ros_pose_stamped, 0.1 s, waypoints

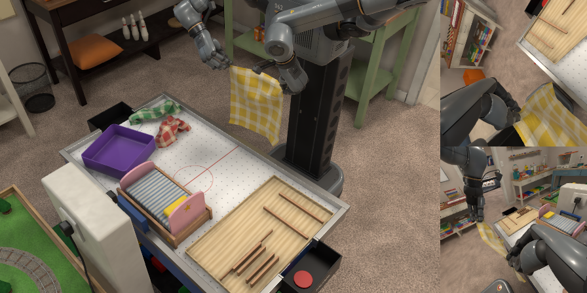R 342 -110 303, -54 44 -71, 76 62 -19, 0, tips 15 43 122, 24 48 124, 6 50 126, -13 47 121. L 324 132 291, -37 -52 -77, 19 -86 48, 0, tips 16 -39 124, 24 -51 125, 6 -47 125, -13 -47 121. Base. Camera 1222 753 1070, -50 -52 -69, -70 72 -4
right_pose: {position: {x: 0.3423, y: -0.1101, z: 0.3034}, orientation: {x: -0.427, y: -0.821, z: -0.076, w: 0.371}}
right_gripper: {position: 0.0000}
right_thumb: {thumb_x: 0.0145, thumb_y: 0.0431, thumb_z: 0.1224}
right_index: {index_x: 0.0236, index_y: 0.0483, index_z: 0.1242}
right_middle: {middle_x: 0.0056, middle_y: 0.0502, middle_z: 0.1264}
right_ring: {ring_x: -0.0126, ring_y: 0.0473, ring_z: 0.1209}
left_pose: {position: {x: 0.3236, y: 0.1323, z: 0.2913}, orientation: {x: 0.941, y: 0.040, z: -0.206, w: 0.266}}
left_gripper: {position: 0.0000}
left_thumb: {thumb_x: 0.0159, thumb_y: -0.0386, thumb_z: 0.1236}
left_index: {index_x: 0.0238, index_y: -0.0506, index_z: 0.1250}
left_middle: {middle_x: 0.0056, middle_y: -0.0469, middle_z: 0.1252}
left_ring: {ring_x: -0.0126, ring_y: -0.0475, ring_z: 0.1209}
base: {forward: 0.0000, left: 0.0000, turn_left: 0.000}

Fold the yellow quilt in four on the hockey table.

right_pose: {position: {x: 0.3501, y: -0.1102, z: 0.3008}, orientation: {x: -0.430, y: -0.820, z: -0.073, w: 0.371}}
right_thumb: {thumb_x: 0.0196, thumb_y: 0.0634, thumb_z: 0.1133}
right_index: {index_x: 0.0228, index_y: 0.0355, index_z: 0.1187}
right_middle: {middle_x: 0.0056, middle_y: 0.0405, middle_z: 0.1212}
right_ring: {ring_x: -0.0129, ring_y: 0.0472, ring_z: 0.1209}
left_pose: {position: {x: 0.3310, y: 0.1327, z: 0.2887}, orientation: {x: 0.941, y: 0.043, z: -0.208, w: 0.265}}
left_thumb: {thumb_x: 0.0195, thumb_y: -0.0630, thumb_z: 0.1133}
left_index: {index_x: 0.0228, index_y: -0.0350, index_z: 0.1180}
left_middle: {middle_x: 0.0056, middle_y: -0.0398, middle_z: 0.1212}
left_ring: {ring_x: -0.0131, ring_y: -0.0474, ring_z: 0.1209}
base: {forward: -0.0046, left: 0.0000, turn_left: 0.001}
